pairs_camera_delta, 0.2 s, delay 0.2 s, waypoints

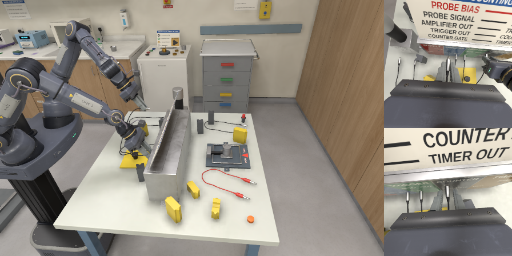R -187 116 990, 57 70 42, -10 57 -82, 25. L -234 -103 1077, 57 71 41, -11 57 -82, 11. Base. Camera 1574, -4 -82 -57

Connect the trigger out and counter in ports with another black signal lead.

R: position x=-21 y=-27 z=-17 rotation rx=+0.3 ry=+0.3 rz=+0.5 | L: position x=+0 y=-1 z=+0 grip=-11 | base forward=+0 left=+0 turn_left=+0.0
